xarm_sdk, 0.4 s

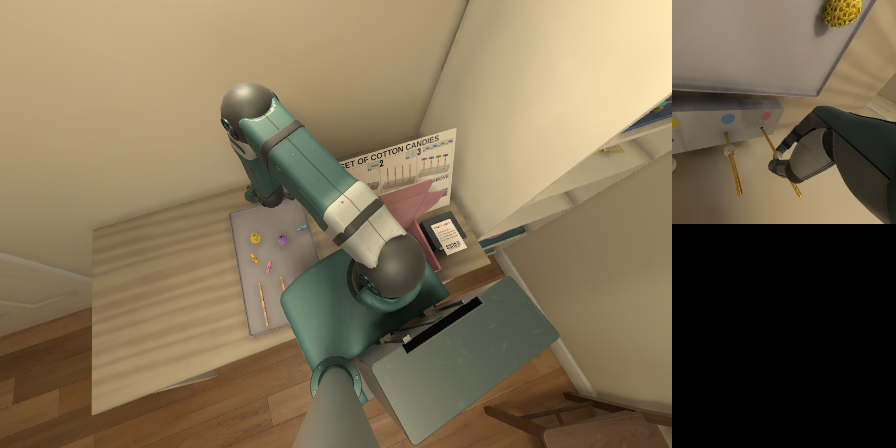R 618 123 96, 88 -32 -35, 4 78 -63, 4, tips 15 32 124, 16 58 125, 6 45 63. Base. Head -30 66. Camera -8 144 943, 36 -20 -91, -49 -87 0
arm.set_servo_cartesian([618.4, 123.3, 95.9, -118.9, 44.3, -131.2])
arm.set_gripper_position(34)
arm.move_thumb(15.3, 32.5, 123.9)
arm.move_index(15.8, 57.9, 125.2)
arm.move_middle(6.4, 44.7, 63.1)
base.move(0.0, 0.0, 0.0)
head.move(-29.5, 65.8)

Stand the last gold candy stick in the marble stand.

arm.set_servo_cartesian([621.2, 125.1, 91.4, -119.8, 43.7, -132.0])
arm.set_gripper_position(0)
arm.move_thumb(16.2, 39.2, 122.0)
arm.move_index(16.8, 51.5, 123.2)
arm.move_middle(6.3, 44.6, 62.9)
